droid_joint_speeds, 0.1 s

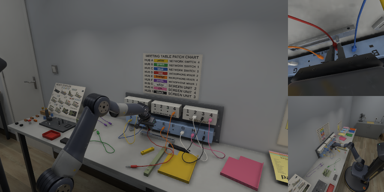R joints 12 44 61 9 43 -17, 716 -119 67, 54 0 -84, 1 100 0, 12. Torso joints 337. Base. Camera -266 -575 640, 85 43 -29, 45 -89 -1

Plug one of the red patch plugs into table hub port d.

[0.00, 0.00, 0.00, 0.00, 0.00, 0.00, 1.00, 0.000, 0.000, 0.000, 0.00]
